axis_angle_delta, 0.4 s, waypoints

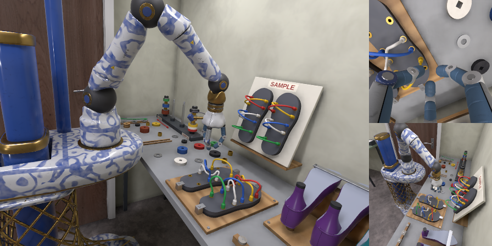R 449 -174 133, 8 7 -99, 84 53 10, 22, tips 0 -19 146, 16 9 146, -16 9 146. Base. Camera -50 -770 451, 50 82 -29, 86 -50 9

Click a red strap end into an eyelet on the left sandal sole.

position: -1.6 10.9 5.9; rotation: 0.66 -0.24 -0.71 27.4; gripper: 2.2; thumb: 0.0 0.1 0.0; index: 0.1 0.0 0.0; middle: -0.1 0.0 0.1
base: 0.0 0.0 0.0
